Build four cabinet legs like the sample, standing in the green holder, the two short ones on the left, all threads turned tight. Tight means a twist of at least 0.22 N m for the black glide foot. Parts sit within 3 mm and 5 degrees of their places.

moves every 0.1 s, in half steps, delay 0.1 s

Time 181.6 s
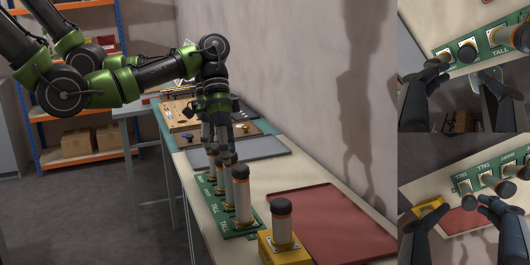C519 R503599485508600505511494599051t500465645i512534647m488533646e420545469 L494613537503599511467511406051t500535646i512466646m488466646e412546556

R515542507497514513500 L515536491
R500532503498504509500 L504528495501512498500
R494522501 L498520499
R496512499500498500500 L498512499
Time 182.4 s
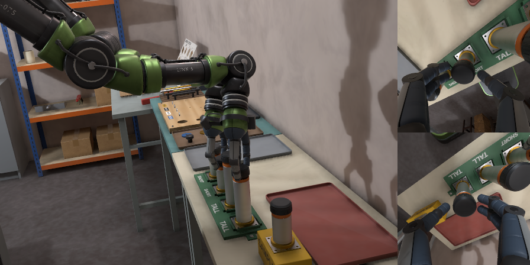C519 R508610488501600504525496597051t500465645i512534647m488533646e432534473 L499622535506599511450513415051t500535646i512466646m488466646e421540554

hold
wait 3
R496498499 L496496499
hold
hold
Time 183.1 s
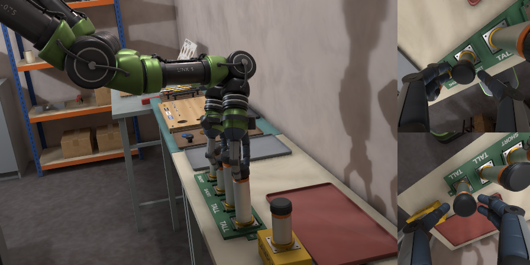C519 R508610487501600504524496597051t500465645i512534647m488533646e433534473 L499622536506599511450513415051t500535646i512466646m488466646e421540554

hold
Rt500504500i500496500m500496500 L498498499500502500500t500496500i500504500m500504500
R498498499501504498500i500495500m500495500 L498500499500506500500t500495500i500505500
R498498499501514498500t500504500i500495500 L498500499498516499500t500495500m500504500
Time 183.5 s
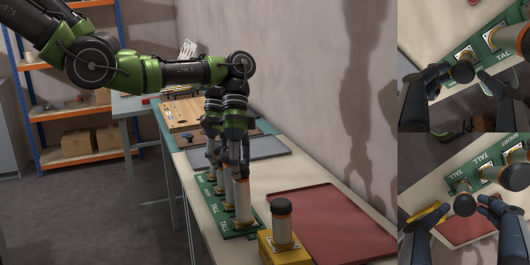C519 R508610487501600504524496597048t500467645i512532647m488532646e432534473 L499622535506599511449513415048t500533646i512468646m488468646e421540554

R498500499501532498500t500504500i500495500m500495500 L497498500498530499500t500495500i500505500m500504500
R497500500500570500500t500504500i500495500m500495500 L497498500500566500500t500495500i500505500m500504500
R496500502500610500500t500504500m500500501 L496498502501602498500m500504500
R496496499500638500500t500502499i500498499m500498499 L496498502501630498500t500496499i500503500m500502500
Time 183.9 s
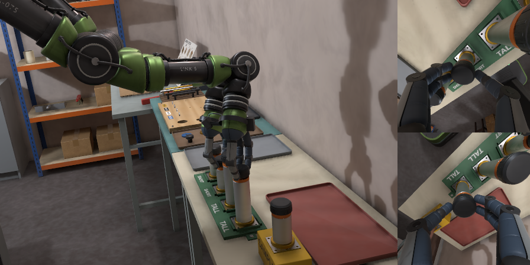C519 R508610488503600504545495589038t500471645i512527647m488527647e435532473 L499623535509599509432513427039t500528646i512473647m488472646e423539553

R494496498500652500500t500509498i500494498m500494498 L495498504500644500500t500487496i500508498m500507498
R494496498500658500500t500515495i500489496m500488496 L496498502502648501500t500480492i500513496m500513496
R494496498500660500500t500517495i500487496m500488497 L496498502502650501500t500482494i500512496m500512497
R493496499502660501500t500517495i500486496m500487497 L496498502502650501500i500513497
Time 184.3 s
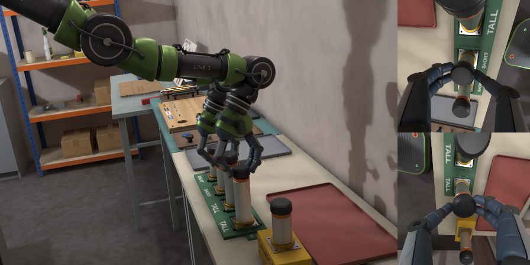C519 R509610488506600501596494528035t500473644i512526646m488526646e443523471 L499623536514599500401514495035t500526644i512474646m488473646e428533550

R494496501502660501500 L496498502502650501500t500485496
R494496501503660500500 L498496503502650501500i500512497
R497496500503660500500t500515496 L499498502503650500500
R497498500501660498500 L499498502503650500500
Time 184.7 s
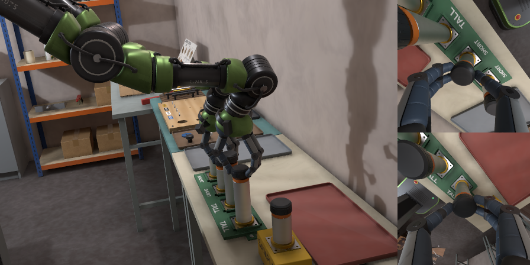C519 R509610488504600496583494445035t500474644i512526646m488526646e440530465 L499623536509599490428514568035t500526645i512474646m488473646e428533547

R496498502501660498500 L499498502501650498500t500485496i500511497
R496498502501660498500 L500498500501650498500t500486496m500511497
R496498502502662497500t500514496i500487497m500489497 L500498500501650498500
R499498502501662496500 L500498500502650497500
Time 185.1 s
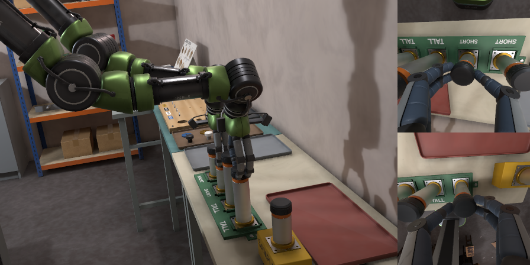C519 R509610488499600494512494401035t500474644i512525646m488526646e428541460 L499623536499599486501514599035t500526645i512474646m488473646e420540546

R500498500501660496500 L501498498501650496500
R500498500499658494500i500488497 L501498498500648497500
R500498500499650494500 L501498498500646497500
R502498501499612494500t500513496 L500498497498646496500
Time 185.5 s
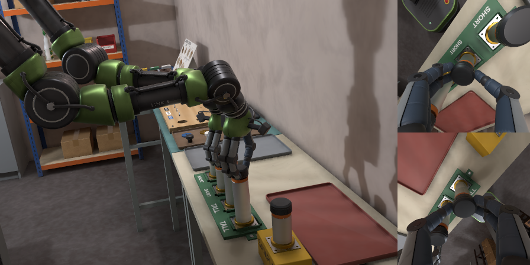C519 R508610488495600496431494427035t500474644i512525646m488526646e416549459 L499623536488599491572514567035t500526645i512474646m488473646e411546548

R502498501499566494500 L500498497498642496500
L501498496498606496500
L501498498498564496500
hold
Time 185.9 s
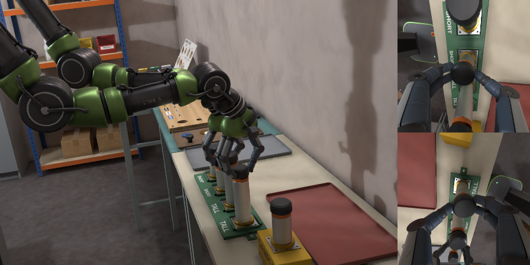C519 R509610488495600499409495459035t500473644i512526646m488526646e411551460 L499623536486599501599514504035t500526645i512474646m488473646e406550551

Lt500491498i500507498m500507499
hold
hold
hold
R497496500500498500500t500507499i500493499m500494499 L498496499500498500500t500495499i500504499m500504499
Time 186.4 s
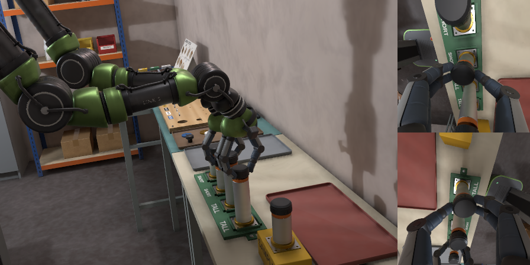C519 R509610488496600498409495459035t500473644i512526646m488526646e411551460 L500623536487599501599513497036t500527645i512474646m488473646e405550552

R497496500500490500500t500501500i500499500m500499500 L498496499500488500500t500499500i500501500m500501500
R496496499500452500500t500499500i500501500m500501500 L497496500500452500500t500501500i500499500m500499500
R494498501500410500500t500498500i500503500m500503500 L496496502500408500500t500502500i500497500m500497500
R494498501502374501500t500497500i500504500m500504500 L496498502500374500500t500503500i500496500m500496500
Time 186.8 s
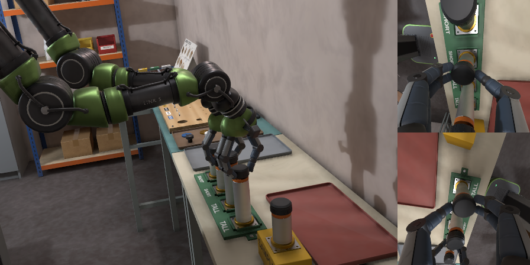C519 R509610488496600497415495448038t500471645i512527647m488527647e411551460 L499623536487599499599513510039t500528645i512473646m488472646e405550552

R496498502502354501500 L496498502500354500500t500503500i500496500
R499496502503346500500 L498498503501348498500m500498500
R499496502504344501500t500499500 L498498503501344498500t500501499
R499496502504344501500t500499499 L498498503503344500500
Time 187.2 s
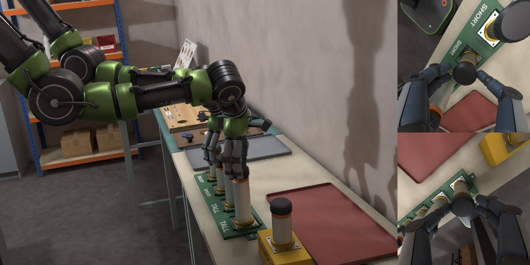C519 R508610488499600494475494403045t500468645i512530647m488530647e418547459 L499623536491599489564514576047t500532645i512469646m488469646e409547549

R497496500503344502500 L496498505503344500500
R496494502503344502500t500501500i500502500m500501500 L496496502503344500500t500499500
R496494502503344502500t500500501 L496496502502344501500
R494494501502344504500 L494496501502344501500t500500501
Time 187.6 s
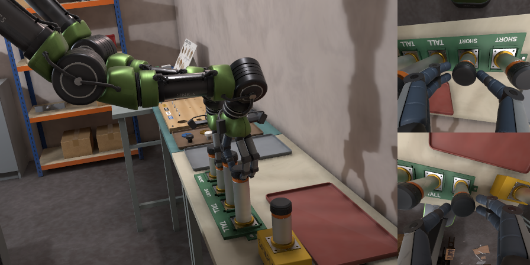C519 R509610488504600495556494418046t500468644i512531647m488531647e431539461 L499623536502599486485514598046t500532645i512469646m488469646e418541546

R494494501500346503500t500499501m500501500 L493496502500346503500
R494494501500346503500 L492496501500346503500
R493494499500346503500 L493496499500346503500
R494494498499344502500 L493496499500344503500
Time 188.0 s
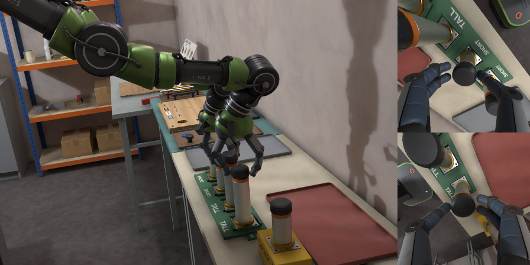C519 R509610488506600500599494488047t500467646i512532647m488531647e442527466 L499623535512599492417514553047t500533646i512469646m488469646e427534546

R494494498499344502500 L496494499499344502500m500499500
R494496498497344500500 L493496499499344502500
R494498498497344500500 L496496499499344502500t500501500
R496498499497344500500 L496498499499344502500
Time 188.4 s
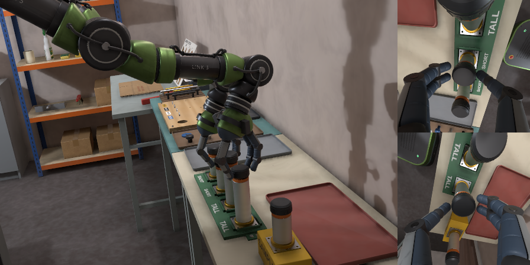C519 R509610488504600505575494566047t500467646i512532647m488531647e442525472 L499623535513599504405514472047t500532646i512469646m488468646e429533550

R498498496498344499500 L497496498499344502500
R500498497498344499500 L497498498498346499500
R500498497498344499500 L497498498498346499500
R498498499497344498500 L498498499498344499500
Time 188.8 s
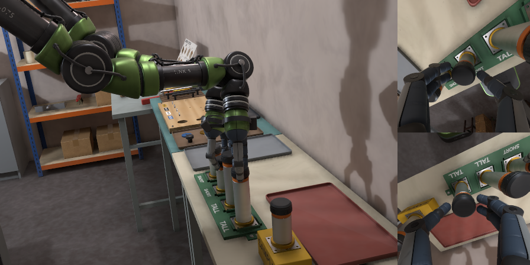C519 R509610488499600506500494600047t500467646i512532647m488531647e430536472 L499623535506599513458514410048t500533646i512469646m488468646e422539553

R498498499498344496500 L498496499498344499500
R498498499500344497500 L500498500498344499500
R500498497501344498500 L500498500498346499500
R501498498501346498500 L501498498500348497500
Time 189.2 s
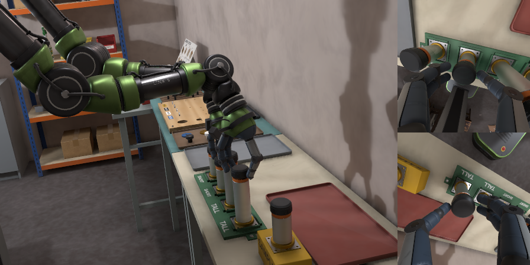C519 R508610488494600503425494565047t500467646i512532647m488531647e418546468 L499623536494599513540514409048t500533646i512469646m488468646e412546555

R501498498502350497500 L501498498500352497500
R503496500502386494500 L502498497500388497500
L502498497498432496500
hold
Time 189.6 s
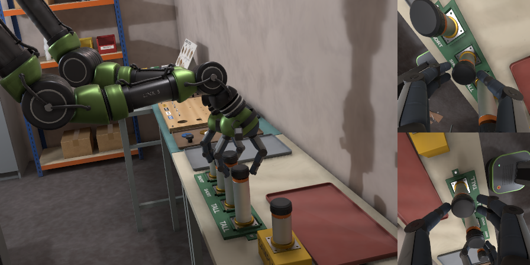C519 R508610488494600499400494496047t500467646i512532647m488531647e412550463 L499623536487599505591514460048t500533646i512469646m488468646e406549553

L497498500501490498500
L497498500
hold
hold
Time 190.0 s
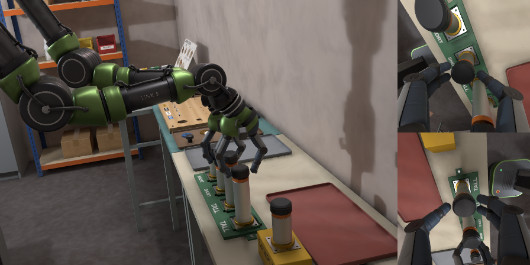C519 R509610488496600499401496490047t500467646i512532647m488531647e411551462 L500623536488599504594513467048t500533646i512469646m488468646e406550553

R497500500t500505500i500495500m500495500 L497498500500502500500t500495500i500505500m500505500
R497500500500504500500 L497498500500506500500
R497500500500514500500t500505500i500495500m500495500 L497498500500516500500t500495500i500505500
R497500500500530500500t500503499m500498499 L497500500500532500500t500498500i500501500m500501500
R497500500500568500500t500510497i500492498m500493498 L496500499500568500500t500494498i500504499m500503499
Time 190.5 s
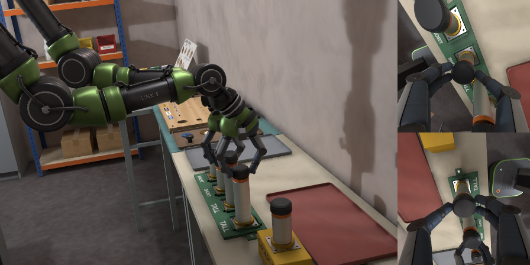C519 R509610488496600499400496492039t500471646i512528647m488528647e411551462 L499623535488599505593513465040t500529646i512472647m488472646e406550553

R497500498500606500500t500516495i500488497m500488497 L494500498500604500500t500488496i500509498m500508498
R498498499500634500500 L494500498500634500500t500489497i500508498
R498498499498648499500t500516495i500488496m500488497 L496498499498646499500t500489497i500509498m500508498
R498498499497652498500 L496498499497652500500t500488497i500510498m500510498
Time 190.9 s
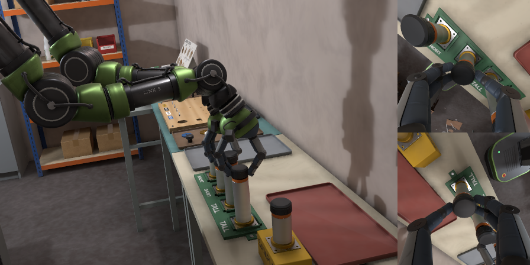C519 R508610488495600503407494537035t500474645i512526646m488526646e413549465 L499623535491599511567514427036t500527645i512474646m488474646e408549554

R498498499497654498500t500514496i500489497m500489498 L496498499497654500500t500486496i500511497m500511497
R498496499496654499500 L496498499497654500500t500484495i500512497m500512497
R497496498497654500500 L496498499499654502500
R497496498497652500500 L494498501499652502500t500485495m500511497
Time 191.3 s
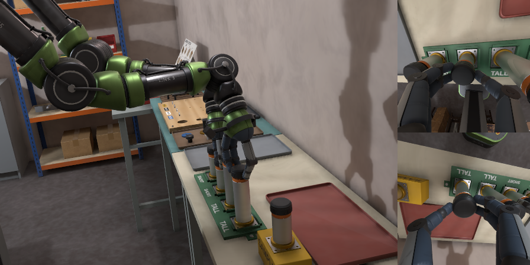C519 R509611488499600506465494593035t500474644i512526646m488525646e423543470 L499623535502599514491514401035t500526644i512474646m488474646e416544554

R494496498497652500500 L496498502499652502500t500485496
R494496498498652503500t500513496i500490497m500490497 L496498502500652503500t500486496
R493496499498654503500t500512497 L496496502500652503500
R493496499500654503500 L496496502502654501500
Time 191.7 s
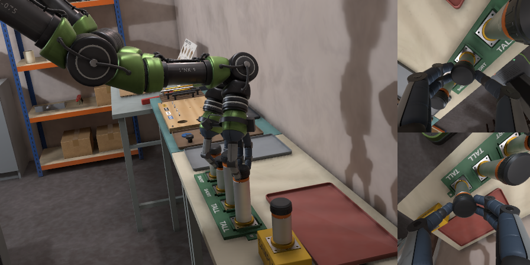C519 R509611488504600505545494589035t500474644i512526646m488525646e435531473 L499623536512599508421514440035t500526644i512474646m488474646e425537552

R493496499500654503500m500491498 L496496502502654501500
R493496499502654501500 L498498503502654501500
R493496499502654501500 L498498503502654501500
R493496499502654501500 L498498503503654500500
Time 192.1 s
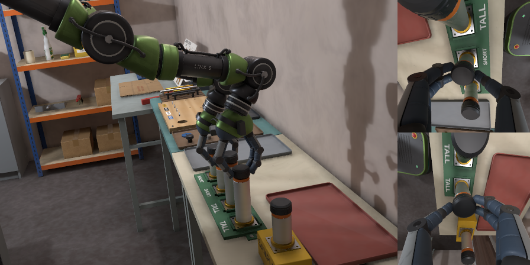C519 R509611488506600500596495526035t500473645i512525646m488525646e445522471 L499623536513599496403514518035t500526644i512474646m488474646e429532549

R494498501503654500500 L498498503503654500500
R496498502503654500500 L499498502504654498500
R496498502504654498500 L499498502504654498500
R496498502504654498500 L500498500502654497500
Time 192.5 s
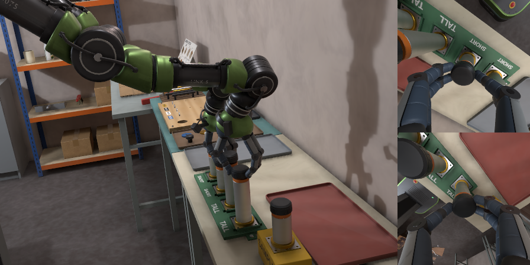C519 R509611488504600496584494446035t500473645i512525646m488525646e439531464 L499623536506599487448514584035t500526644i512474646m488474646e425536546

R498498503504654498500 L502498501502654497500
R499498502502654497500 L503498500502654497500
R499498502502654497500 L503498500501654496500
R499498502502654497500 L501498498500654497500
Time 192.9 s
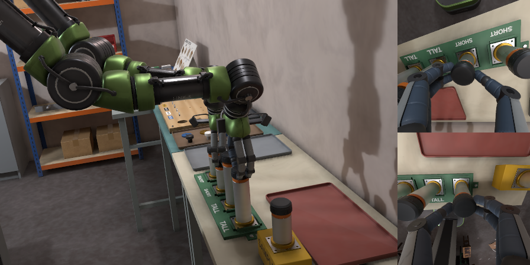C519 R509611488500600494516494402035t500473645i512525646m488525646e427542460 L499623536495599487527514595035t500526644i512474646m488474646e415543547

R499500502501654496500 L501498498500654497500
R499500502501652496500 L502498497498652496500
R500498500499644494500 L502498497499644494500
R502498501499606494500 L501498498499608494500
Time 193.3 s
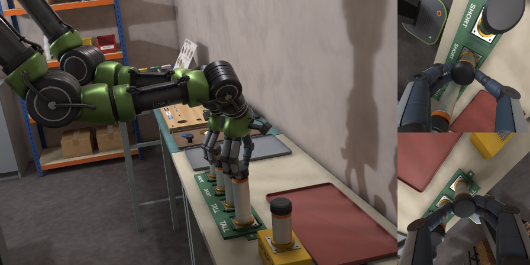C519 R508611488495600496438493422035t500473645i512525646m488525646e415549459 L499623536486599495589515543035t500526644i512474646m488474646e408548550

R502498501499562494500
hold
L500498500
L500498500498504499500
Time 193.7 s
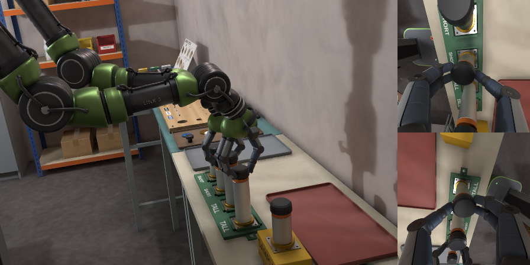C519 R509611488495600498409495458035t500473645i512525646m488525646e411551460 L499623536487599501599513499035t500526644i512474646m488474646e405550552

hold
R497498500 Lt500487496
hold
Rt500507499i500495499m500495499 L497498500500498500500t500493498i500506498m500506498
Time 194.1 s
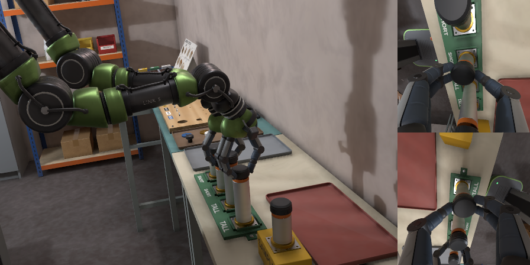C519 R509611488496600498409495459035t500473645i512525646m488525646e411551461 L500623536487599501599513497035t500526644i512474646m488474646e405550552

R497498500500498500500t500501500i500499500m500499500 L497496500500496500500t500499500i500501500m500501500
R497498500500478500500t500499500i500501500m500501500 L497496500500476500500t500501500i500499500m500499500
R494498501502434501500t500498500i500503500m500503500 L497496500500434500500t500502500i500497500m500497500
R494498501502394501500t500497500i500504500m500504500 L496498502500394500500t500503500i500496500m500496500
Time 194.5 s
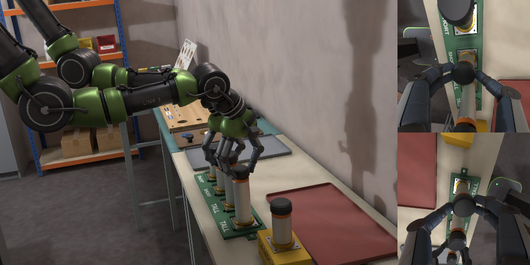C519 R509610488496600498412495454038t500471645i512527646m488526646e411551460 L499623536487599500599513504039t500529645i512473646m488473646e405550552

R497498500502364501500t500497500 L496498502500364500500
R499496502503352500500 L496498505501352498500
R499496502503346500500 L499498504501346498500
R499496502504344501500t500499499 L498498503503344500500
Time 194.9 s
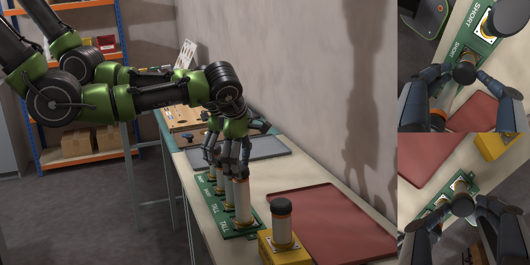C519 R508611488498600494463494407045t500468645i512530646m488530646e417548459 L499623536489599490573514567045t500532645i512470646m488470646e408548550

R499496502504344501500t500500499 L498498503503344500500
R497494500503344502500t500500501i500501500m500502500 L498496503503344500500
R496494502503344502500t500500501 L496496502503344500500
R494494501503344502500i500501500 L496496502502344501500
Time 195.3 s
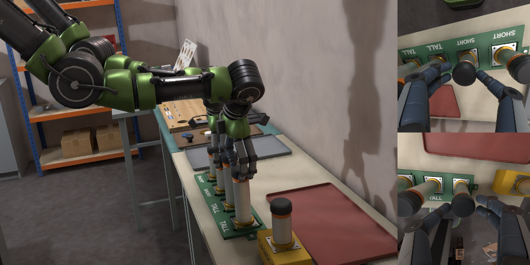C519 R509611488503600495545494411046t500468645i512531646m488531646e429540460 L499623536500599486497514599045t500532645i512470646m488470646e417542547

R494494501502344504500t500499500i500501500 L494496501502344501500
R493494499500344503500 L494496501500346503500
R493494499500344503500 L493496499500346503500
R493494499499344502500 L493494499500346503500
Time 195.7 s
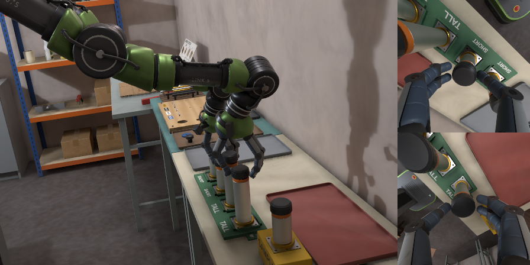C519 R509611488506600499597494476047t500467645i512531646m488532646e441528465 L499623535511599491424514563045t500532645i512470646m488470646e426534546

R494494498499344502500 L493494499500344503500t500499499
R494494498497344500500 L493496499499344502500
R494496498497346500500 L496496499500344500500t500499500
R497496498497346500500 L494496498500344500500
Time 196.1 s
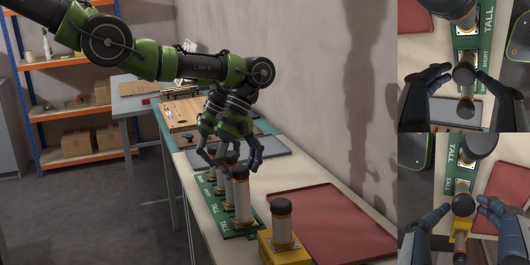C519 R509611488504600504582494557048t500467645i512531646m488532646e443523471 L499623535513599502402514485044t500531644i512470646m488470646e430532549

R497496498498344499500 L497496498499344502500
R498498499498344499500 L496498499497344500500i500499500
R497498498498344499500 L497498498497346500500t500501500
R500498497497344498500 L497498498498346499500
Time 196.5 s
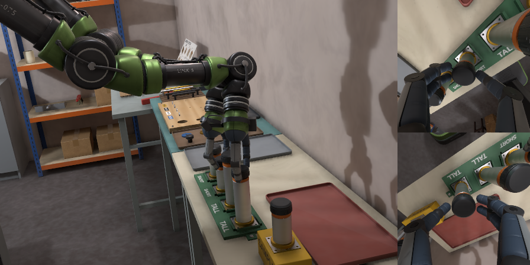C519 R509611488500600506512494599048t500467645i512531646m488532646e432534473 L499623535507599512447514416044t500531645i512470646m488470646e423538553

R500498497497344498500 L498498499498346499500i500499500m500499500
R500498497500344497500 L498498499498344499500
R498498499500344497500 L500498500498344499500t500501501m500499501
R498498499501344498500 L500498500500346497500m500499501
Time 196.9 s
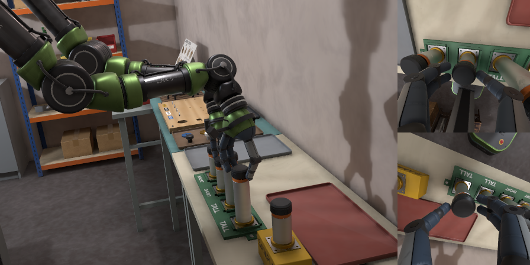C519 R508611488495600504433494574048t500467645i512531646m488532646e420545469 L499623536496599513528514405046t500532645i512469646m488469646e413545555

R500498500502346497500 L500498500500348497500
R503498500502362497500 L501498498500364497500
R503498500502406494500 L502498497498406496500
hold
